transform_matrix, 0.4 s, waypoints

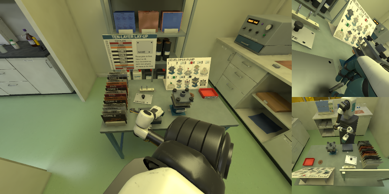R 241 -430 90, -5 -23 -97, 13 -97 22, 21, tips 15 29 124, 21 65 125, 4 65 125, -13 65 122, -28 67 109. Base. Head -52 46. Camera 40 -67 706, 43 -55 -72, -78 -62 0
matrix: 0.990 0.134 -0.046 0.241 0.120 -0.966 -0.231 -0.430 -0.075 0.223 -0.972 0.090; gripper: 0.021; thumb: 0.015 0.029 0.124; index: 0.021 0.065 0.125; middle: 0.004 0.065 0.125; ring: -0.013 0.065 0.122; little: -0.028 0.067 0.109
base: 0.000 0.000 0.000
head: -0.902 0.799

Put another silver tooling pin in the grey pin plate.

matrix: 0.978 0.207 -0.032 0.271 0.193 -0.949 -0.250 -0.449 -0.082 0.238 -0.968 0.140; thumb: 0.015 0.028 0.125; middle: 0.004 0.064 0.125; ring: -0.013 0.066 0.122; little: -0.027 0.067 0.109
